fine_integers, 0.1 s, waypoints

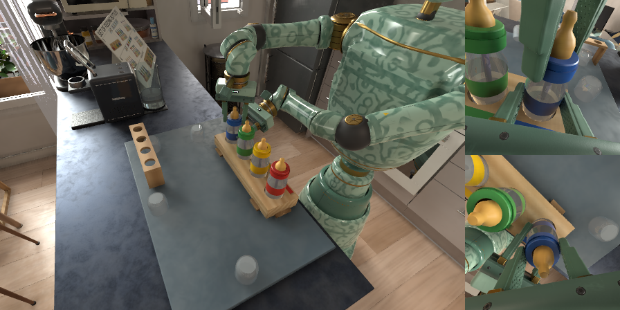R 523 -157 137, 0 -1 -100, 83 -55 1, 48. L 517 -159 78, 93 10 -35, 10 -99 0, 51. Base. Camera 824 386 572, -35 -63 -69, -89 45 3
52325,-15746,13742,27622,14807,-37,4796,51692,-15871,7766,-25291,-1319,-17597,5084,0,0,0

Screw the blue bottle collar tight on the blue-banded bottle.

52282,-15615,13637,31098,4727,-132,3550,51739,-15933,7740,-25214,-1168,-17742,3888,-16,8,-1
